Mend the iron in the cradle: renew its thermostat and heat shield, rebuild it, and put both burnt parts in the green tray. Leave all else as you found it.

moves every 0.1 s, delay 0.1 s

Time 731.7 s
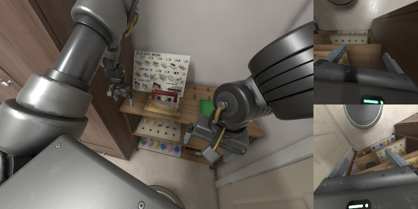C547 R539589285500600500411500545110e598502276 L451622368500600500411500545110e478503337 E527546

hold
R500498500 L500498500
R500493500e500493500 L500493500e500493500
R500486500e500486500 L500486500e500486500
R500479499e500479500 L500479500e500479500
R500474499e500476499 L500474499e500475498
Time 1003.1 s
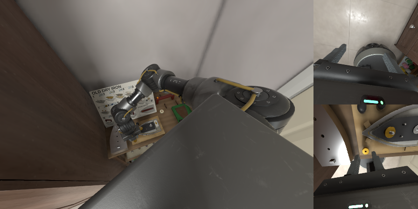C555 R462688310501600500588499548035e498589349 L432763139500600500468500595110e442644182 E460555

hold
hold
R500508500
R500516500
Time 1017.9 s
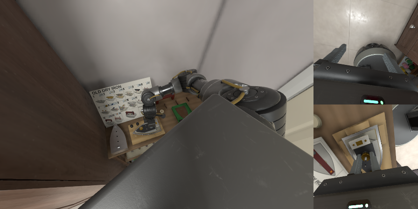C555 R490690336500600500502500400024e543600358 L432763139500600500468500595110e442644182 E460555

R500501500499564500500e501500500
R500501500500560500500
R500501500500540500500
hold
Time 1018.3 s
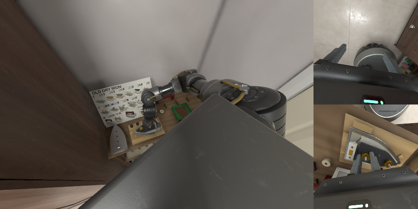C555 R490691336500600500427500431024e543602358 L432763139500600500468500595110e442644182 E460555

hold
hold
R501501500500476500510
R501501500500451500500e496491506
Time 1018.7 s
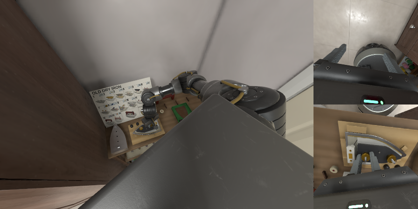C555 R490691336500600500423500436024e543601358 L432763139500600500468500595110e442644182 E460555

R501501500500436500500
R500500500500435500500
R499499500500435500500
R499499500500436500500e493488506
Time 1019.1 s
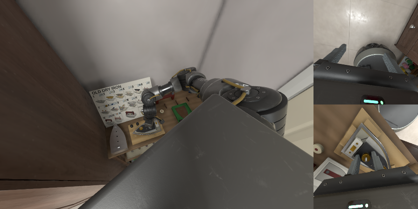C555 R490691336500600500496500400034e541597360 L431763139500600500468500595110e442644182 E460555

R500500500501436500500
R500500500500435500500
R500500500500436500500
R500499500500436500500e492487506
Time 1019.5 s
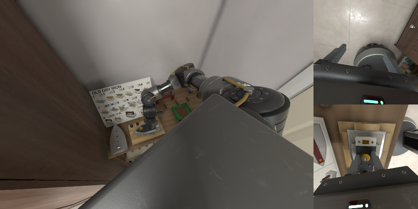C555 R490691336500600500574500433034e538593362 L432763139500600500468500595110e442644182 E460555

R500500500500435500500
R500500500500436500500
R500500500500436500500
R500499499500435500500e490487504
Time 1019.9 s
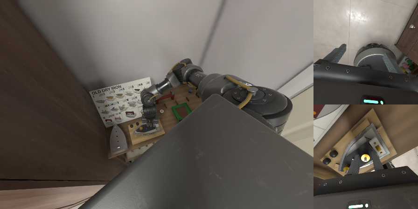C555 R490691336500600500599500514034e535589363 L432763139500600500468500595110e442644182 E460555

R500499500500436501500
R500500500500436501500
R500500500501436500500
R500500500501436500500e486488502
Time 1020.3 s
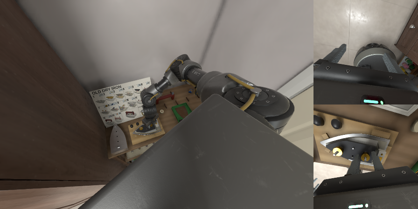C555 R490691336499600500552500585034e531584365 L432763139500600500468500595110e442644182 E460555

R500500500500437500500
R500500500500436500500e492491502
R500499500500435500500e495496500
R500500500500435500500e499499500
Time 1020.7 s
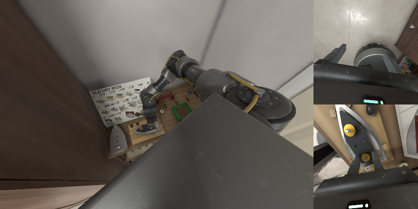C555 R490690336499600500469500595034e528580365 L432763139500600500468500595110e442644182 E460555

R501500500500435500500e499499500
R501500500500436500500
R500499500501436500500
R499500500501444500485
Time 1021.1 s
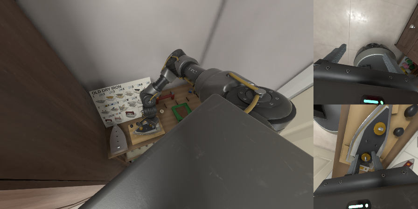C555 R490690336500600500407500537034e525579366 L431763139500600500468500595110e442644182 E460555

R500500500500484500500
R500500500499529500500
R501500500499557500500
R501500500500564500500
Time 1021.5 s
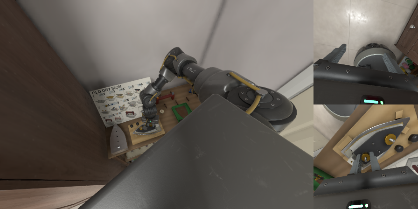C555 R490690336500600500405500531024e527580365 L432763139500600500468500595110e442644182 E460555

R501500500500565500494e511511498
R501500500500565500500
R501500500500564500500
R501500500500565500500
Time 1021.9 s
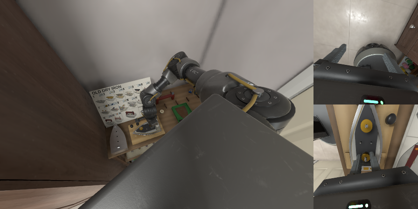C555 R490691336500600500463500593024e532585365 L432763139500600500468500595110e442644182 E460555

R501500500499565500500
R501500500499564500500
R501500500500564500500e508510497
R501500500500565500500
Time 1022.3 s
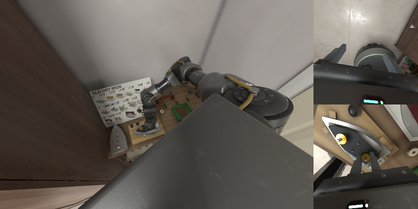C555 R490691336500600500547500588024e536590363 L432763139500600500468500595110e442644182 E460555

R501500500500565500500
R501500500500564500500
R501500500499565500500
R500500500499565501500e507509496
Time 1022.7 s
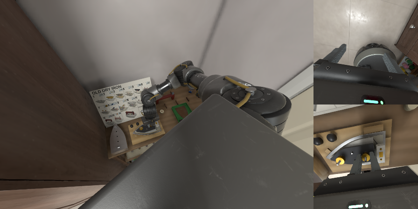C555 R490691336500600500598500520024e539594361 L432763139500600500468500595110e442644182 E460555

R500500500500564500500
R500500500500564500500
R500500500500564500500
R500500500500565500500
